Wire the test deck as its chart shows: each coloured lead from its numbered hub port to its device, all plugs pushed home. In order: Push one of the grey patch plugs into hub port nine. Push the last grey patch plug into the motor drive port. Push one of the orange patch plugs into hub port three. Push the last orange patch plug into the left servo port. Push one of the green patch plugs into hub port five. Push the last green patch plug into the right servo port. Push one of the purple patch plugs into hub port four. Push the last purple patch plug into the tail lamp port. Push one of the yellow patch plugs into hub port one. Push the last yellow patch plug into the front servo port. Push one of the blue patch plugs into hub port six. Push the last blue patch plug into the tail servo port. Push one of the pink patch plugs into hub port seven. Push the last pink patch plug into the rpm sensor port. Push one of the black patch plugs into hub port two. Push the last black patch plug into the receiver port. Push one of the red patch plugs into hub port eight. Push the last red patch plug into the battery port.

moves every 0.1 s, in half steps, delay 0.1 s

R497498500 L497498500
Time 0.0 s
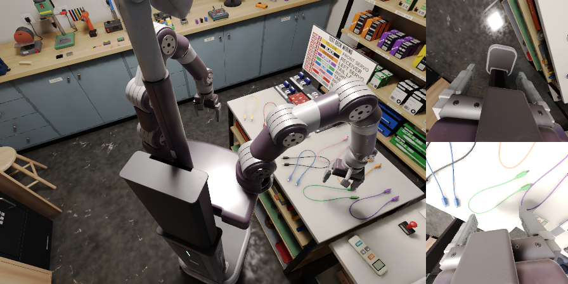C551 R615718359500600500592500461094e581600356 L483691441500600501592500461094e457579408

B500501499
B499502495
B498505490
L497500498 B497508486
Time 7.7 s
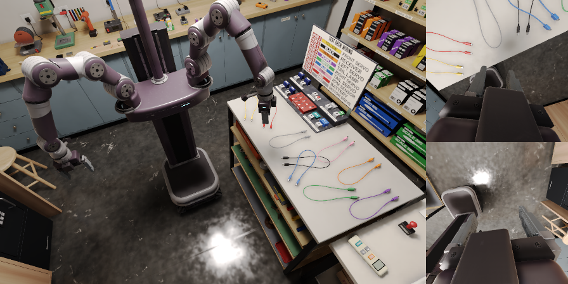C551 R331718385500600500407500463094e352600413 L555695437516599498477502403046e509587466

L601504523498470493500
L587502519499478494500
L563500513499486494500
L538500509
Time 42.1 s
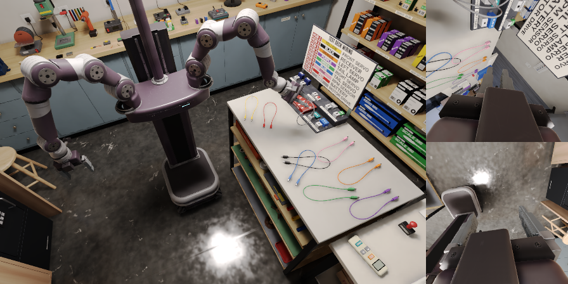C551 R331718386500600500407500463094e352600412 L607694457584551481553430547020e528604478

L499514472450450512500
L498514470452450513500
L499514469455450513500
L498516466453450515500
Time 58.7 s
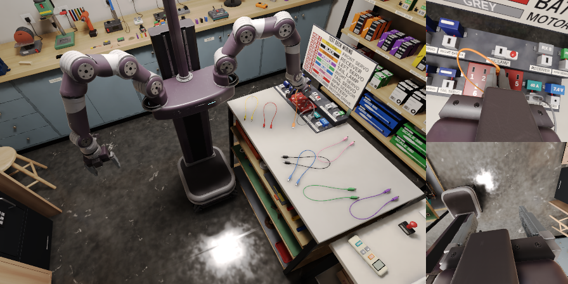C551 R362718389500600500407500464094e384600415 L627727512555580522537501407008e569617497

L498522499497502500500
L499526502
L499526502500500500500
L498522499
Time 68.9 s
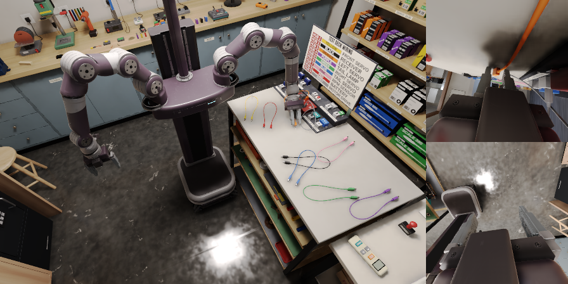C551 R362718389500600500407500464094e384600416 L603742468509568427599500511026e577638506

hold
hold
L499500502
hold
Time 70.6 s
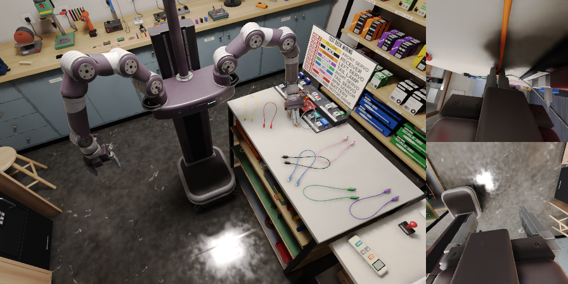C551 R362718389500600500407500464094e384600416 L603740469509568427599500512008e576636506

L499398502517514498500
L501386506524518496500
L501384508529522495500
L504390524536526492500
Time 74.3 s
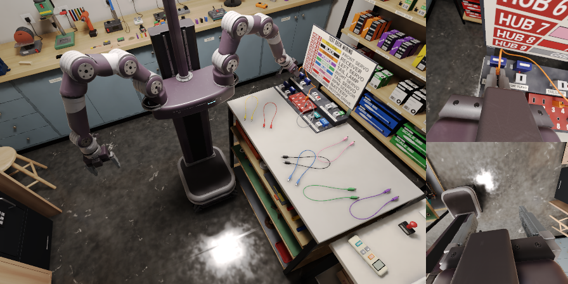C551 R362718389500600500407500464094e384600415 L622723561563573526537501407008e551627522

hold
L500518500
L500514500
L500516500
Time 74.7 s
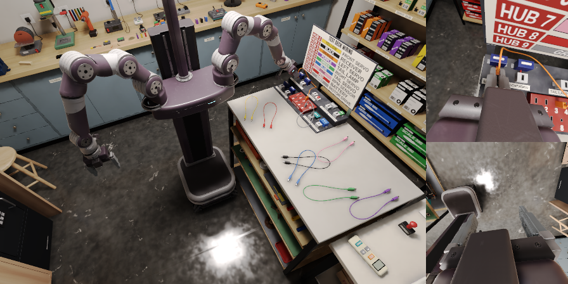C551 R362718389500600500407500464094e384600415 L622725560564573526537501407008e551629522

L500518500
L500522500
L500524500
hold
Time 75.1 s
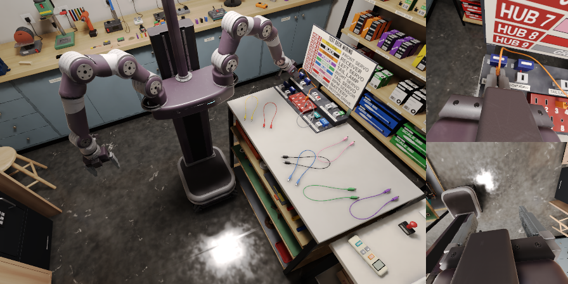C551 R361718389500600500407500464094e384600415 L622725560565572526536501407008e551629522

hold
hold
L500520500
L502506501
L502496501
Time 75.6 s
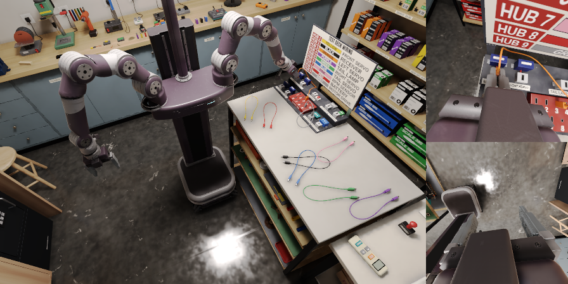C551 R362718389500600500407500464094e384600415 L622725560565572526536501407008e551629522

hold
L502498501
hold
hold
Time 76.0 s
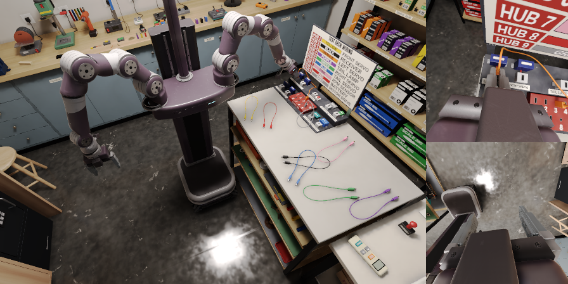C551 R362718389500600500407500464094e384600415 L622725560563574525537501407008e551628522

hold
L500500500500500500510
hold
L500500500
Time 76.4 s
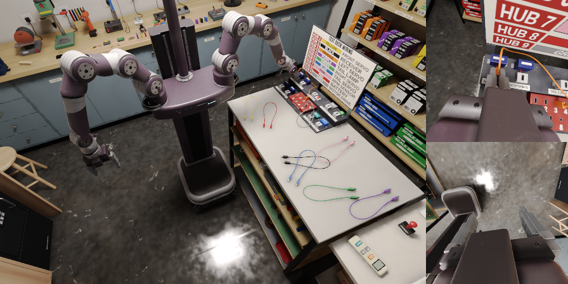C551 R362717389500600500407500464094e384600415 L622725560563574525537501407018e551628522

hold
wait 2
L494494498
L480478493
L464458485
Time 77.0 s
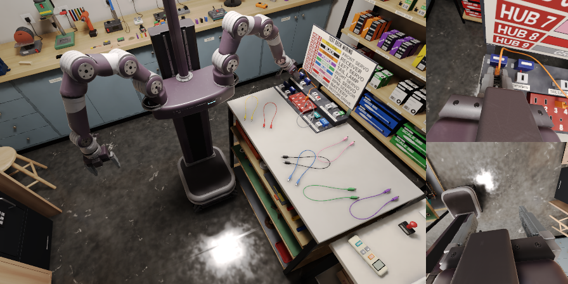C551 R362717389500600500407500464094e384600415 L621725560563574525537501407018e551627522

L446436471
L439426451497498500500
L449428425486494499500
L468440407475490496500
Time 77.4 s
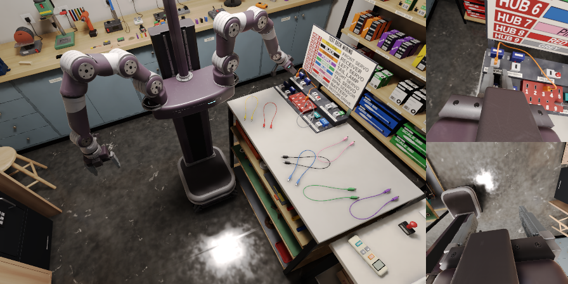C551 R362717389500600500407499464094e384600415 L611713554563573526537500407018e541615516

Re502500501 L487456399465486496500e495430471
L497464396457482497500
L503472398452480496500
L506478401450480497500
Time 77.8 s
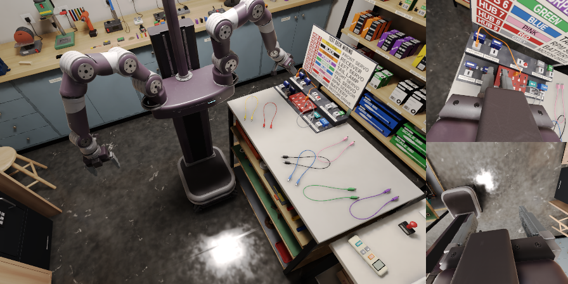C551 R362718389500600500407500464094e384600415 L607702533564576515547478415018e537600508

L507480402447478497500
L508482405446476498500
L508484408444474500500
L507486409446470501500
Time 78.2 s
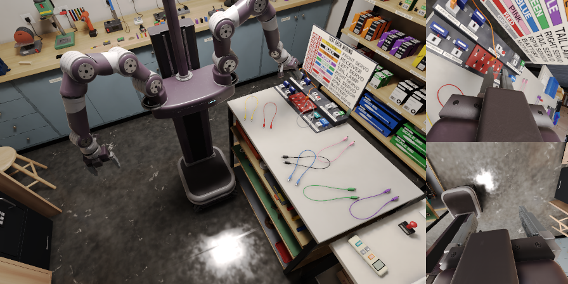C551 R362718389500600500407500464094e384600415 L608697513565576498559448438018e540593503

L507488409446468504500
L504488410444466504500
L503492411445464506500
L503494411447462507500
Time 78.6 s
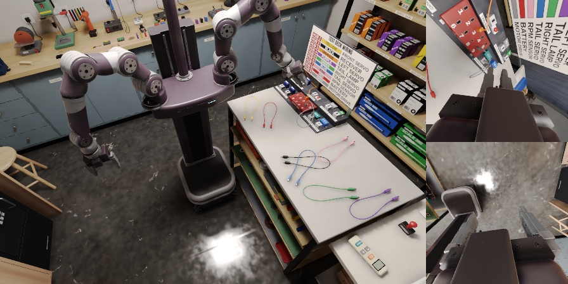C551 R362718389500600500407500464094e384600415 L610694494566573484570432478018e542590498

L500496412447460507500
L497498412450458507500
L497500412452458506500
L496504414454458507500
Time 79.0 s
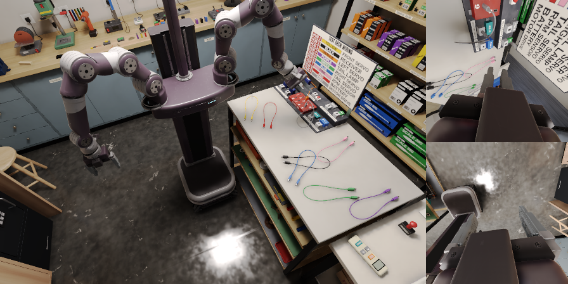C551 R362718389500600500407500464094e384600415 L611693474569569478572436527018e544591490

L494506412457456507500e496518444
L492506408458458505500e489520439
Re500502503 L491508407461460505500e489522436
L492510405462460503500
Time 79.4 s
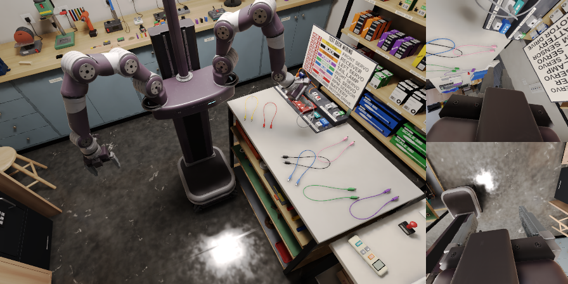C551 R362718389500600500407500464094e384600416 L610695455574564479559454566018e543594477

L490512404466462502500
L489514400469464501500
L487516396470466502500
L486518393472470501500
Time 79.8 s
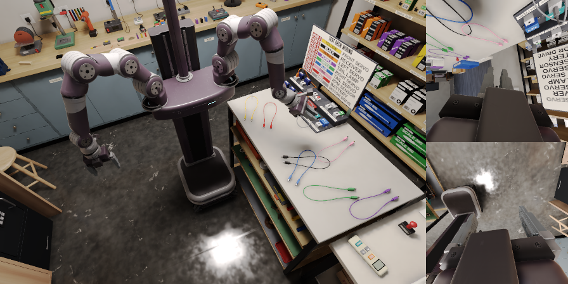C551 R362718389500600500407500464094e384600416 L608697434578561485537476590018e542600461

L485520392476474499500
L483518394480476500500
L486516403484482501500
L490512421488488499500
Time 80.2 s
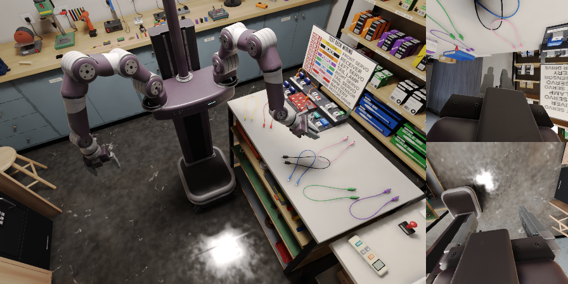C551 R362718389500600500407500464094e384600416 L605702410581559491516493598018e539609444

L494508445491494498500
L497504468496498499500
L500500487
hold
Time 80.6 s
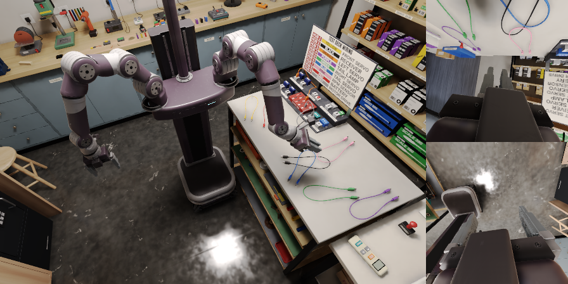C551 R362718389500600500407500464094e384600416 L604704396581558493509499600018e537615436

hold
hold
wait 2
L504498505
hold
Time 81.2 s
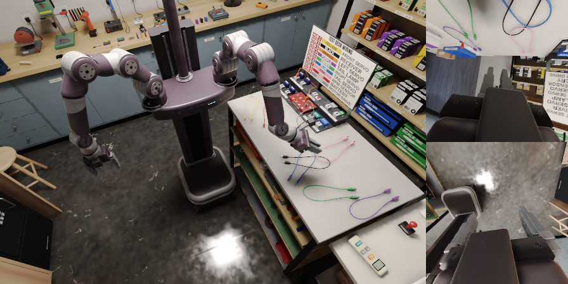C551 R362718389500600500407500464094e384600416 L604704395581557492510499600018e537616435

hold
hold
B502500500
B511499500
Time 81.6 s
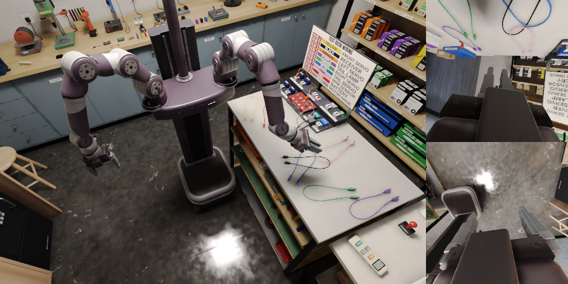C551 R362718389500600500407500464094e384600416 L604704396581557492510499600018e537615436

B526498499
L502504494500498500500 B539497499
B547497499
B546496499
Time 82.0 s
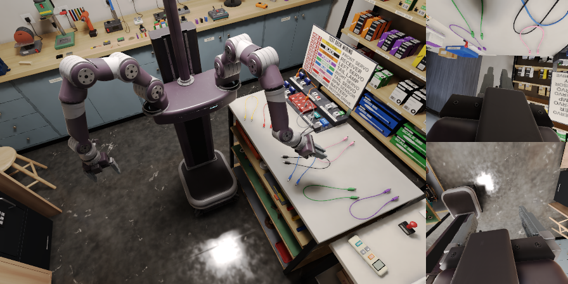C551 R365717378500600499407500465094e387600407 L607704384582557492509500600018e540616426

B538497499
B523498500
hold
L499492514
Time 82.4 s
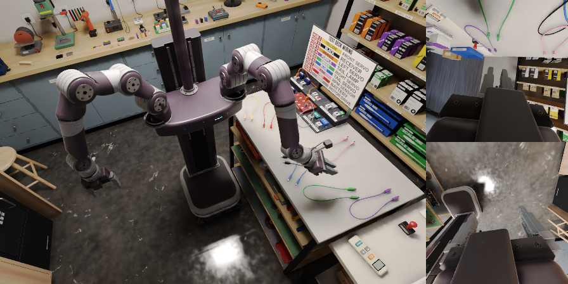C551 R369718363500600500406500465094e391600392 L612705369582557493509499600018e544615411

hold
hold
hold
hold
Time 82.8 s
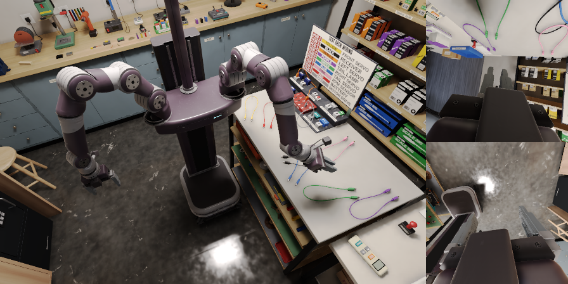C551 R369718365500600500406500465094e391600392 L611704371582557493509499600018e544616410

hold
hold
hold
hold
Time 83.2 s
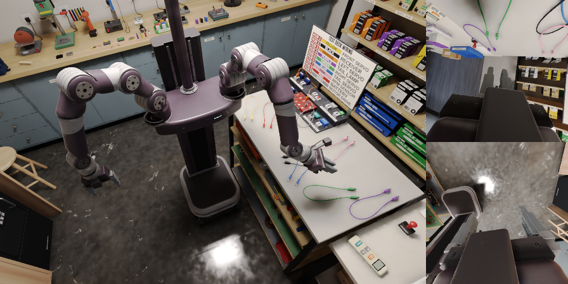C551 R369718364500600500406500465094e391600391 L611704371582557493509499600018e544616410

L521516496500500500528
L545532491500500497500
L569550490498500496500
L587564486498502496500
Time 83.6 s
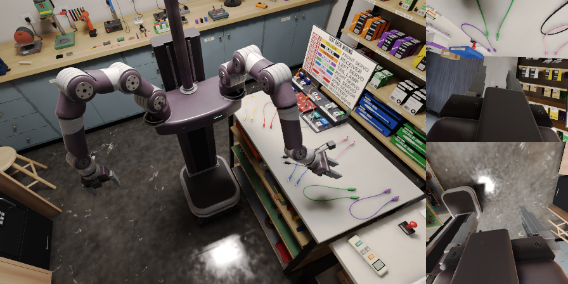C551 R369718364500600500406500465094e391600391 L617708369582556493509499600046e547620409

L593574484498502493500
L589574486498502493500
L569572490498502493500
L548568494
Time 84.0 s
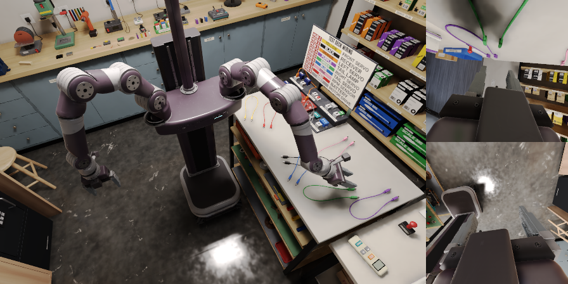C551 R369718364500600500406500465094e391600391 L637724366584553493509499600046e558640407

L524554498
L507536500
L500518500
hold
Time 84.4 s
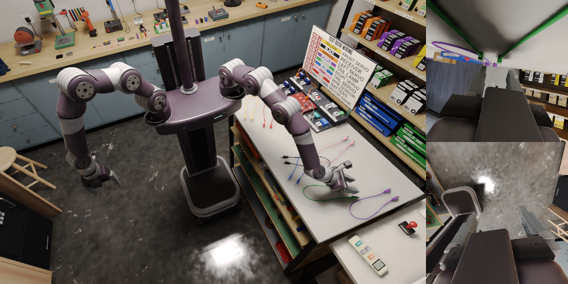C551 R369718364500600500406500465094e391600392 L642735365585552492509499600046e561655407

hold
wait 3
L499500502
hold
L499498502
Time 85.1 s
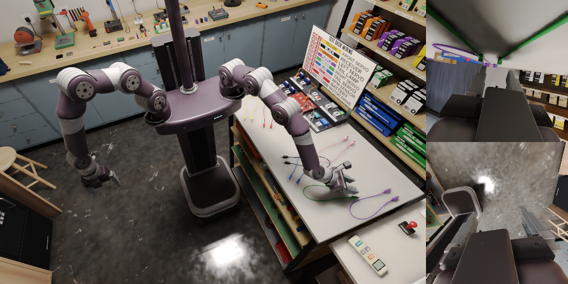C551 R369718364500600500406500465094e391600391 L642735365585552492510500600046e561656407

hold
hold
L500500503500500500478
L501502506498498499500
L502506507498496499500
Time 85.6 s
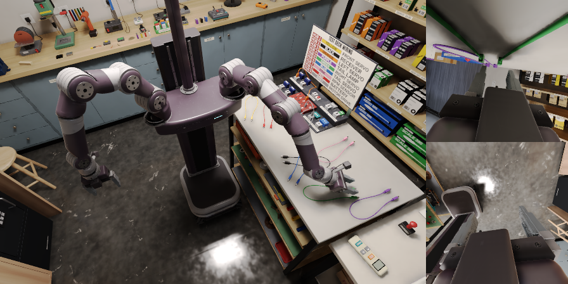C551 R369718364500600500406500465094e391600391 L641735365585552492510500600046e561657407

L501508506500496500500
L500508503
L499510502
L499510502
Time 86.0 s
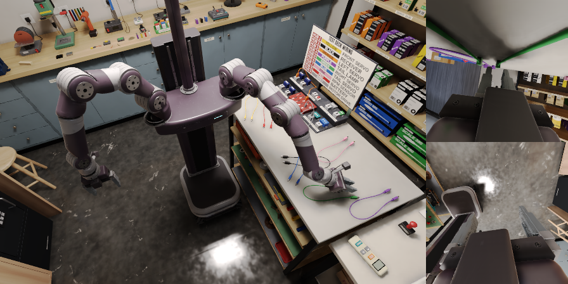C551 R369718364500600500406500465094e391600391 L642737366585552494507500600024e561659407

L500510503
L500510503
L500508503
L499508502
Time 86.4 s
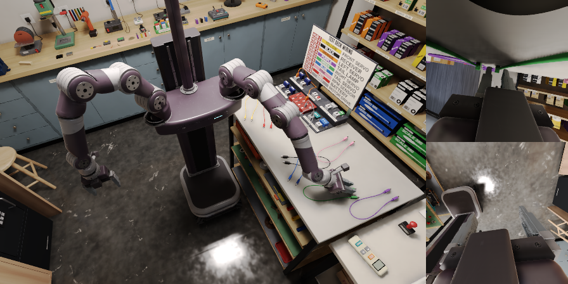C551 R369718364500600500406500465094e391600391 L642740366586551494507500600024e561662407

L499510502
L500498503
hold
hold
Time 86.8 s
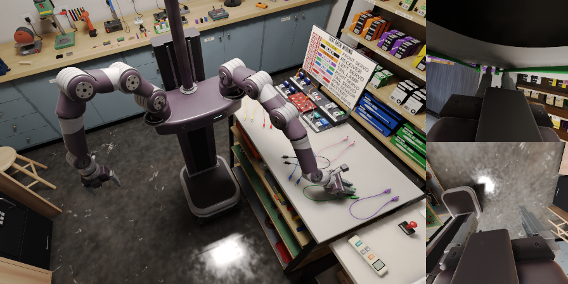C551 R369718364500600500406500465094e391600391 L642741366586551494507500600024e561663407

hold
L499498502
hold
L499498502500500500476
L502498501
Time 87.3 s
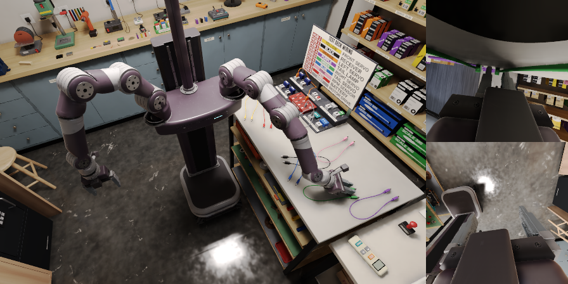C551 R369718364500600500406500465094e391600391 L642741365586551494508500600024e561663407

hold
hold
hold
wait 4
L500482503
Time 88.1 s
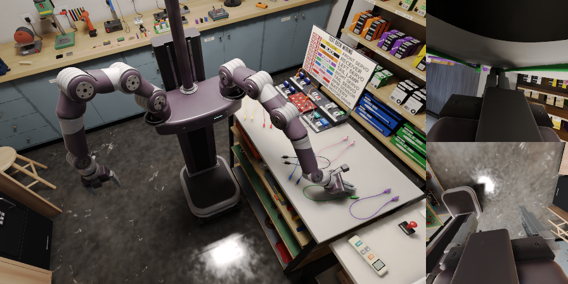C551 R369718364500600500406500465094e391600391 L642741365586551494507500600008e561663407

L500456503503502500500
L496424502507504500500
L488396503510504500500
L479382504517506501500
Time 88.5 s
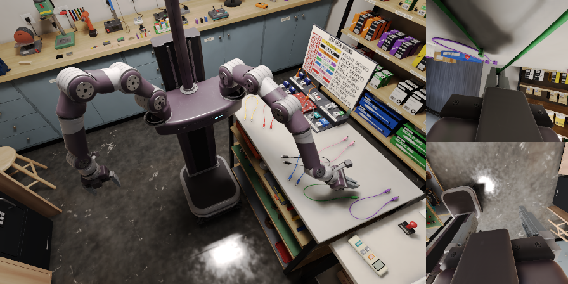C551 R369718364500600500406500465094e391600391 L641729365585551493510497599008e561653407

L472376506523508500500
L467378507528510499500
L462382506530512500500
L462382506532512502500
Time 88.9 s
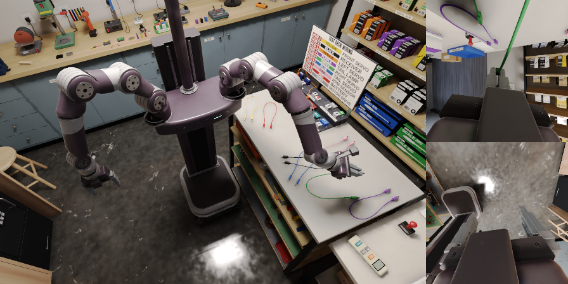C551 R369718364500600500406500465094e391600391 L634703366585552495518480596008e556629409

L464384508533514503500
L468388506536516502500
L472388506538516504500
L476390504536516505500
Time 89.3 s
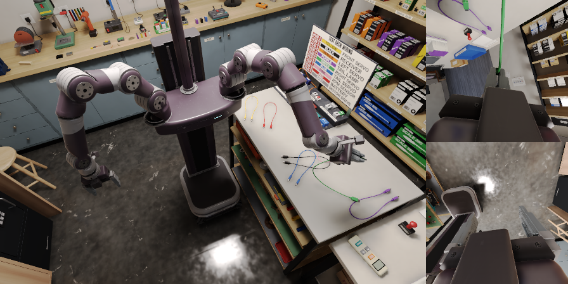C551 R369718364500600500406500465094e391600391 L627679367584554499529457586008e549609413

L482394504535516504500
L488394503536518505500
L490396503536518505500
L489398511537520508500
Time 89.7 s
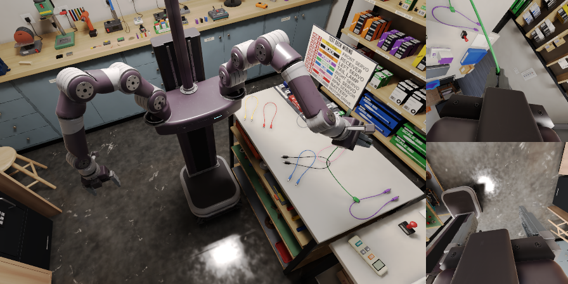C551 R369718364500600500406500465094e391600391 L623656367582557503540438567008e543597419

L482400527537520508500
L469412550538522509500
L452430572541524509500
L439450589543524510500
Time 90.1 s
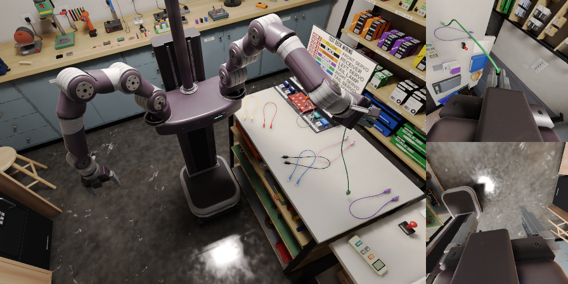C551 R369718364500600500406500465094e391600391 L617637374580560506553426541008e538588427

L434468598543524513500
L433482600543524516500
L432492601542526517500
L432502601539526518500
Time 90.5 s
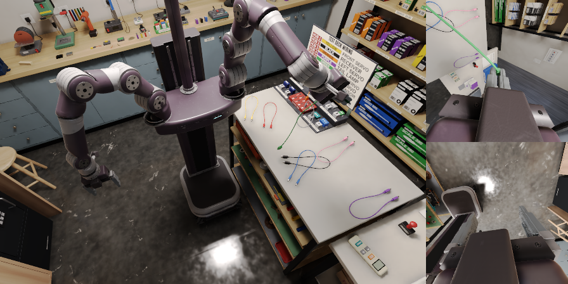C551 R369718364500600500406500465094e391600391 L602631394576564510564423505008e527577444

L433506603539526518500
L438514604538526519500
L442524604538526519500
L453548600535528520500
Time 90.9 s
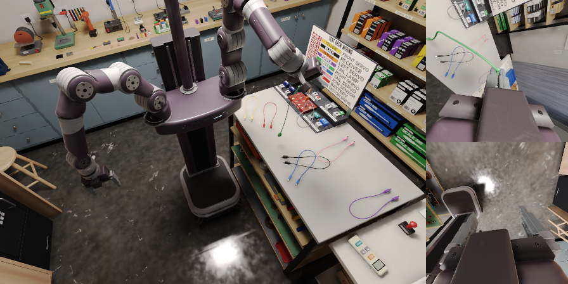C551 R369718364500600500406500465094e391600391 L588634415570570513570435471008e517572462

L473572588534528521500
L500590576533528520500e494498505
L527598564530528520500e513496477
L545596563528528519500e528498461
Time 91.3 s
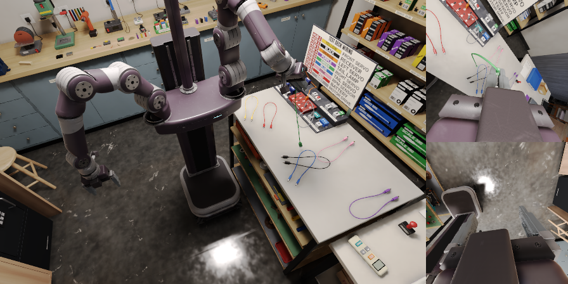C551 R369718365500600500406500465094e391600391 L584650433563575517568455442008e512572471

L551586568525528517500
L555580576522528517500
L559576581521528516500
L560570582517526513500
